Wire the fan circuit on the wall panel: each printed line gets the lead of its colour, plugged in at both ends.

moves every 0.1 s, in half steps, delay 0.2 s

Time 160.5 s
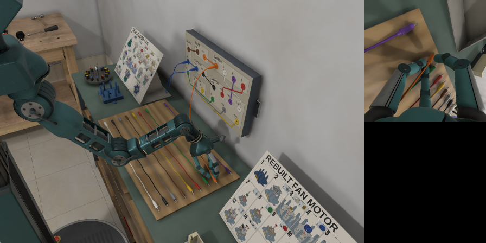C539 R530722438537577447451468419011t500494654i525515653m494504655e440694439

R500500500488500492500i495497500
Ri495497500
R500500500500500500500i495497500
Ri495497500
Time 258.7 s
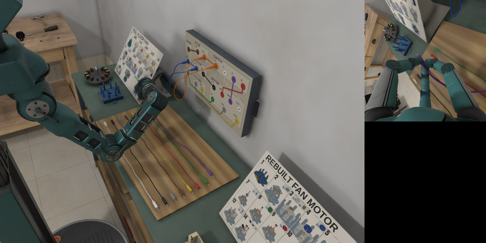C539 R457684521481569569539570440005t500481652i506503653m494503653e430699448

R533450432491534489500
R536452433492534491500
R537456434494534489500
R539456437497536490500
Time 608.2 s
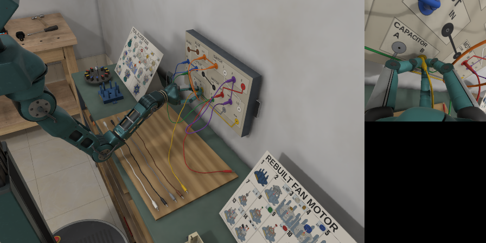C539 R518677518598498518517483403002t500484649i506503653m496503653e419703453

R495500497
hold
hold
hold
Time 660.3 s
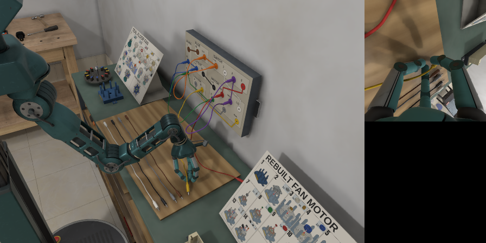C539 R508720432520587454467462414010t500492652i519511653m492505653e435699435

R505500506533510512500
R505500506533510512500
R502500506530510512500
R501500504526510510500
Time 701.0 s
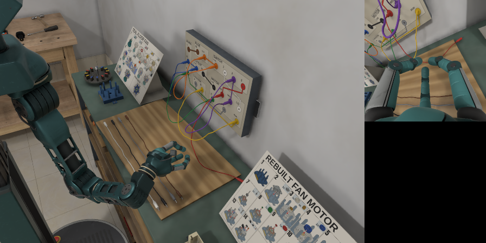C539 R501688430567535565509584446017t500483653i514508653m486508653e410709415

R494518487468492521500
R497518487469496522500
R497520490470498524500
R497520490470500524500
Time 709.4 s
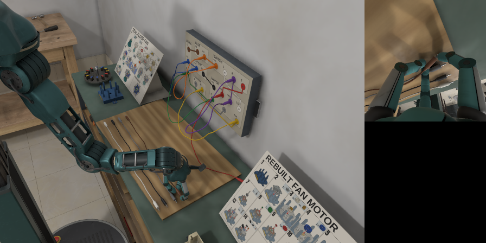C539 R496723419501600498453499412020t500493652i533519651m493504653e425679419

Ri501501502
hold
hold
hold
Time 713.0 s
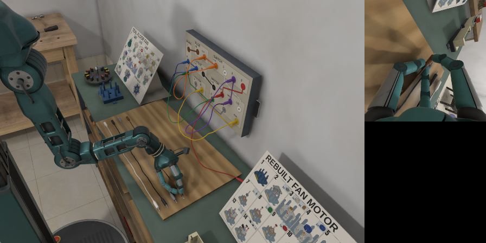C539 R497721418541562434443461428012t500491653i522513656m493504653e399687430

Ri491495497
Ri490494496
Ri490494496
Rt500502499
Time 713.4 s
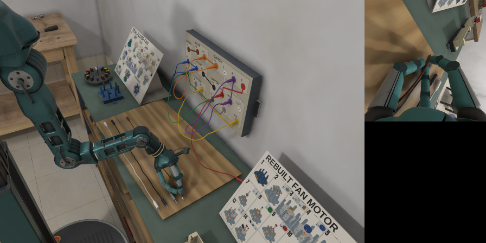C539 R497721418541562434443461428008t500491653i517510656m492504653e399687430

Rt500503499
Rt500504499m502499499
Rt500505498m503498498
hold
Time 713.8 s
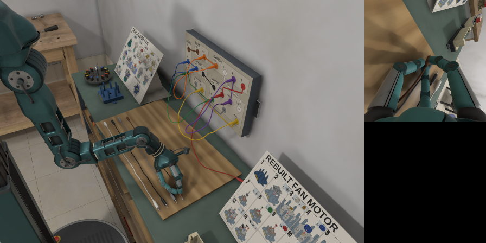C539 R497721418541562434443461428007t500491653i515509655m492505653e399687430

R498498501
R496492498
R495482497
R492472493
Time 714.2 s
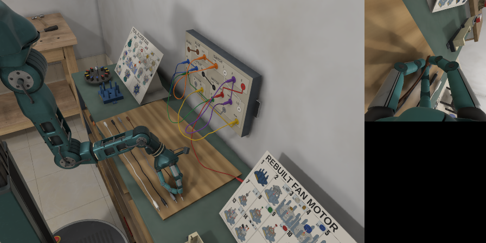C539 R496721418541562434443461428007t500492653i515509656m492504652e399687430

R491470495
R495480497
hold
hold
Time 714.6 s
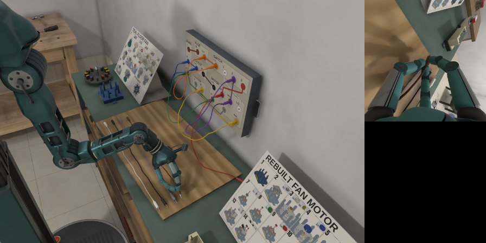C539 R495716417541562434443461428007t500492653i515509656m492504652e398687430

R500500500
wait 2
R497498518
R495496538500498500500
R493484558503492497500
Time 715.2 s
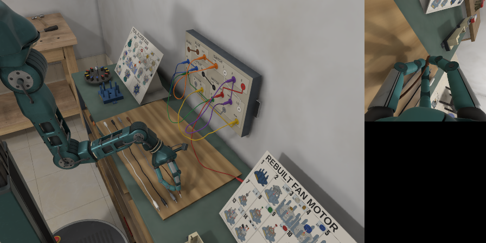C539 R495715417541562434443461428007t500492653i515509656m492504652e398687430

R490472573506484495500
R486456581508478494500
R484442585509472492500
R483432584511470491500
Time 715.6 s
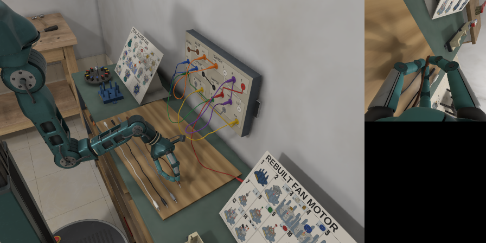C539 R494712428546563437447463424007t500492653i515509656m492504652e397687431

R483428581511468491500
R485428579512466490500
R486430575514466489500
R487432573513466487500
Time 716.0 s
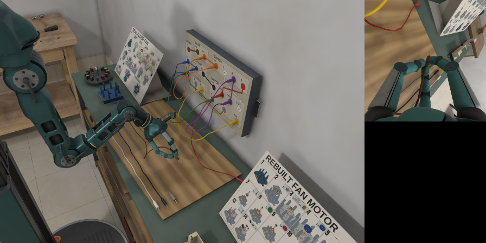C539 R491698446562563454462472412007t500492653i515509656m492504652e396688431

R485432571513464487500
R487436570513466487500
R488438571514466486500
R488440571514466486500
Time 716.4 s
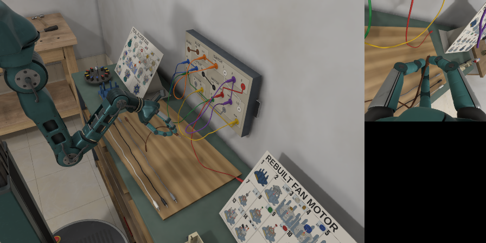C539 R489684463577560477484483403007t500492653i515509656m492504652e397687433

R488442571514466486500
R490442573514466486500
R489444576516466485500
R490446577516468485500
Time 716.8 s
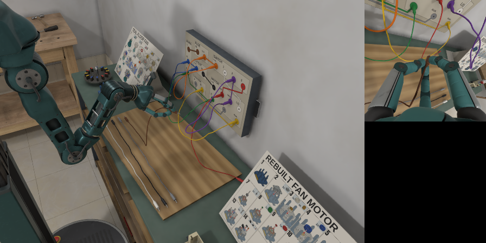C539 R487671479585552503507493400007t500492653i515509656m492504652e400687435

R490448580516468485500
R491446587516468485500
R495450592517468486500
R497452595519470485500
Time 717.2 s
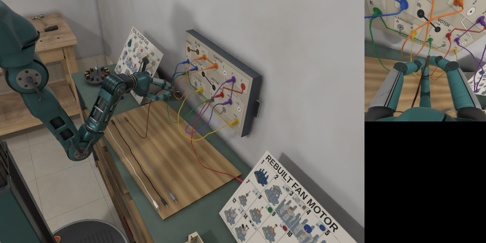C539 R485659496587541528530502405007t500492653i515509656m492504652e405686439

R497456598517472486500
R502460601516474487500
R508466602514476489500
R515476591511484491500
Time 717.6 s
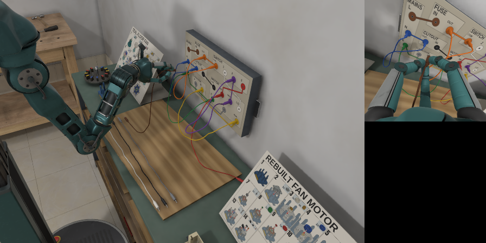C539 R485648517582527550550508414007t500492653i515509656m492504652e411683445

R519486577508490494500
R521494558
R522498536
R514500517500498500500
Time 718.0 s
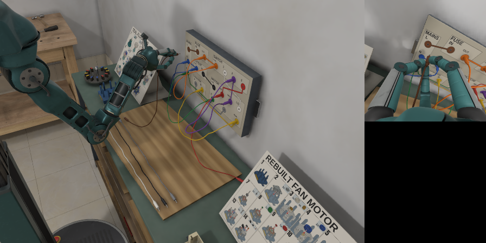C539 R488642536577517562561511422007t500492653i515509656m492504652e418678454

hold
hold
R500500500
hold
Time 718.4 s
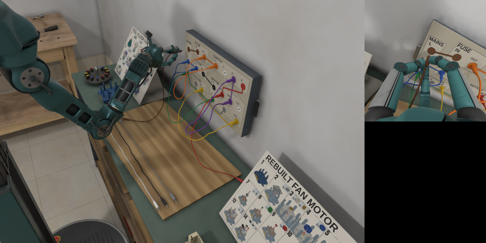C539 R491642541576517563562511423007t500492653i515509656m492504652e420676457

hold
hold
hold
hold
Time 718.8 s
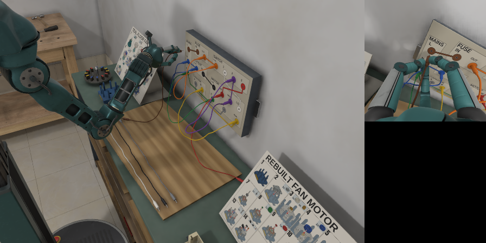C539 R491642542576517563562511423007t500492653i515509656m492504652e420676457

hold
hold
hold
hold
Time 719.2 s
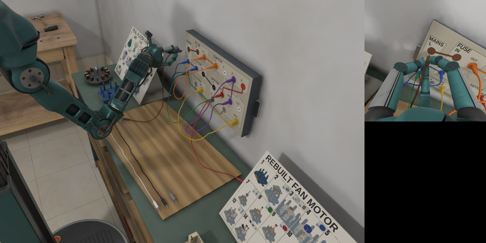C539 R491642541576516563562511423007t500492653i515509656m492504652e420676457

R511498507502504499500
R519496513502506499500
R520496515
R516500510
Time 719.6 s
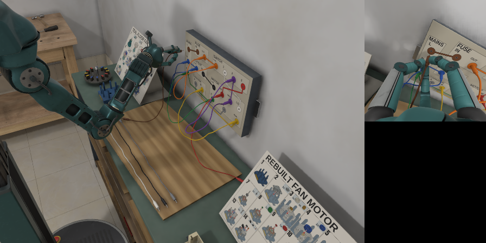C539 R492642542576516562562511422007t500492653i515509656m492504652e421676457

R513502507
R509504505
R508502504
R508500504
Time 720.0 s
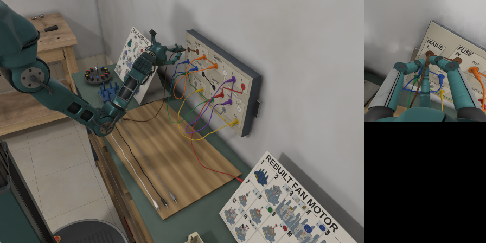C539 R495642544577516561560511421007t500492653i515509656m492504652e422674459

R505498503
R504498502
hold
hold
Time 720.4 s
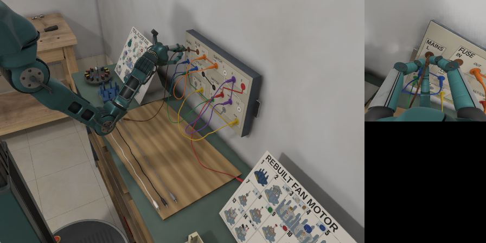C539 R497642545577516561560511421007t500492653i515509656m492504652e423674460

hold
Rt500500499i496498498m501500500
Rt500499500i499500500
R503502503i501500500m499500500
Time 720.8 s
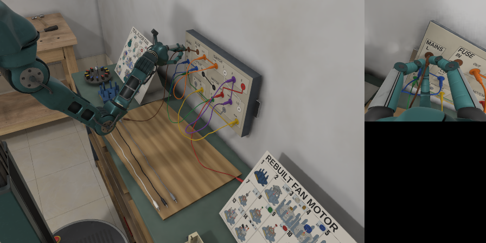C539 R497642545577516561560511421007t500492653i515509655m492504652e424674460

hold
R505500503
R507500505
R509500505
R511502507
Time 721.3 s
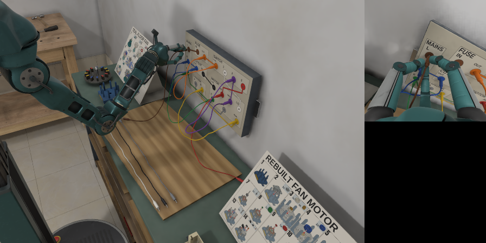C539 R497642545577516561560511421009t500490653i516509656m491505653e424673460

R512500508
R512500508
R513500507
R513502507
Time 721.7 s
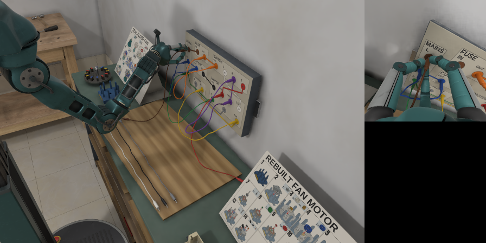C539 R500642547577516561560511421009t500490653i516510656m491505653e425672461

R509500505m501499499
R507500505
R507500505
R507502505
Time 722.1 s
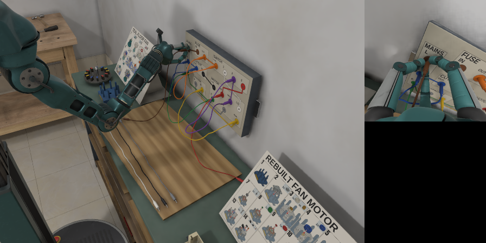C539 R502642548577516561560511421009t500490653i516509655m491505653e427671462

hold
Rm502499499
hold
hold
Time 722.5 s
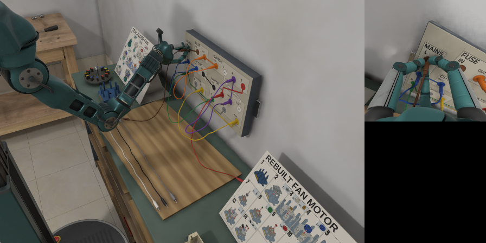C539 R502642548578515561560511421008t500490653i515509655m491505652e427671462

R501502502i502501501
R497500497
R496500495i502501501m503499499
R493500495
hold
Ri499499500
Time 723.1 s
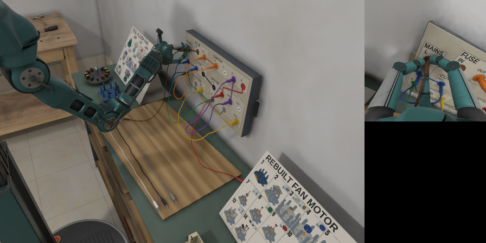C539 R502642548577516561560511421009t500490653i517510656m491505652e426671461

Ri496498499m499500501
Ri494496498
Ri494496498
Ri495497498
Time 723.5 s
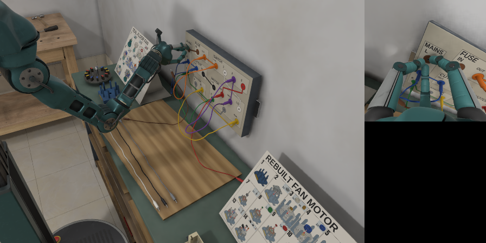C539 R501642547577516561560511421008t500490653i516509656m493504652e426672461

hold
Ri498499499
hold
hold
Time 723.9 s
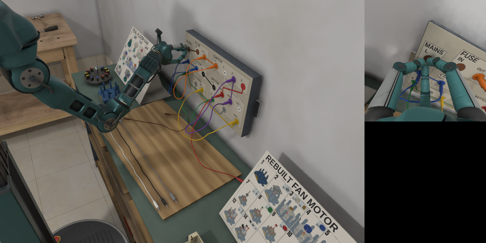C539 R501642547577516561560511421004t500490653i510506653m492505653e426672461

hold
hold
hold
hold
